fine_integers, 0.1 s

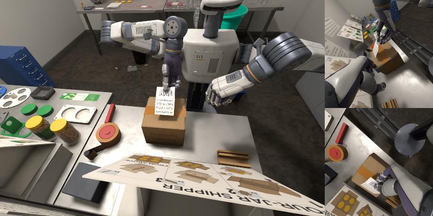R 456 -187 238, 87 -1 -50, -50 -9 -86, 0, tips 15 42 124, 21 53 125, 4 53 125, -12 48 122, -28 50 109. L 514 8 248, -1 -1 -100, -4 100 -1, 21, tips 15 -22 124, 15 -72 125, 6 -43 75, -10 -40 66, -21 -39 60. Base. Camera 882 -111 635, -63 -14 -76, -16 99 -5
45618,-18681,23774,-16618,15353,-9734,0,1532,4163,12407,2074,5308,12522,407,5261,12521,-1244,4831,12204,-2764,5029,10934,51427,784,24842,597,-31349,112,2083,1511,-2176,12419,1488,-7202,12515,642,-4316,7464,-986,-4010,6645,-2144,-3928,5999,0,0,0

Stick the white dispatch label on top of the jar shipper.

46011,-18882,21773,-16524,15391,-9608,0,1621,5097,12088,2033,4730,12311,462,4956,12405,-1243,4908,12201,-2774,5101,10932,51773,-4224,23642,586,-31346,62,2039,1493,-2160,12419,1467,-7198,12515,637,-4317,7475,-986,-4010,6670,-2126,-3937,6003,-3,14,-1
